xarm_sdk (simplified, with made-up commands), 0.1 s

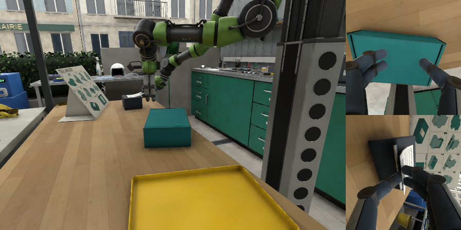R 607 -423 97, 85 30 -44, 41 15 90, 0, tips 0 -8 145, 12 5 147, -12 5 147. L 514 48 163, -1 0 -100, 2 -100 0, 55, tips 0 37 146, 12 -35 146, -12 -36 147. Base. Camera 431 825 316, 0 -96 -29, -100 1 -2
right.set_servo_cartesian([607.3, -422.8, 96.6, 116.1, 0.0, 109.6])
right.set_gripper_position(0)
right.move_thumb(0.0, -7.9, 144.6)
right.move_index(11.5, 5.4, 146.8)
right.move_middle(-11.5, 5.4, 146.5)
left.set_servo_cartesian([513.8, 48.4, 163.1, -179.9, 0.3, 1.1])
left.set_gripper_position(370)
left.move_thumb(0.0, 36.6, 145.5)
left.move_index(11.5, -35.4, 146.2)
left.move_middle(-11.5, -35.5, 146.9)
base.move(0.0, 0.0, 0.0)

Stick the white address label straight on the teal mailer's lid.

right.set_servo_cartesian([607.6, -420.9, 142.0, 118.4, 0.2, 109.6])
right.set_gripper_position(4)
right.move_thumb(0.0, 0.9, 140.6)
right.move_index(11.5, -4.1, 142.6)
right.move_middle(-11.5, -3.3, 142.6)
left.set_servo_cartesian([513.1, 48.6, 163.5, -179.9, 0.3, 1.1])
left.move_thumb(0.0, 36.9, 145.6)
left.move_index(11.5, -35.7, 146.2)
left.move_middle(-11.5, -35.0, 147.0)
base.move(0.1, 0.0, 0.0)
